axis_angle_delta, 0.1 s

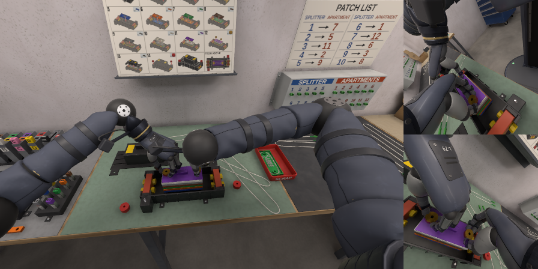R 459 -137 98, 0 1 -100, 92 -40 0, 17, tips 15 31 124, 23 63 125, 6 63 125, -9 41 57, -21 40 52. L 487 -40 98, -1 0 -100, 55 83 0, 16, tips 15 -31 124, 23 -63 125, 6 -62 124, -10 -41 57, -21 -40 52. Base. Head -20 39. Camera 130 -30 519, 73 -27 -62, -35 -94 0

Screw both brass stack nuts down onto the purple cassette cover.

right position: 0.1 0.0 0.1; rotation: -0.05 0.00 -1.00 10.6; gripper: 0.3; thumb: 0.0 0.2 0.0; index: 0.0 -0.1 0.0; middle: 0.0 -0.1 0.0; ring: 0.0 0.0 0.0; little: 0.0 0.0 0.0
left position: 0.0 0.0 0.1; rotation: 0.00 -0.03 -1.00 10.3; gripper: 0.3; thumb: 0.0 -0.1 0.0; index: 0.0 0.1 0.0; middle: 0.0 0.0 0.0; ring: 0.0 0.0 0.0; little: 0.1 0.1 0.1
base: 0.0 0.0 0.0
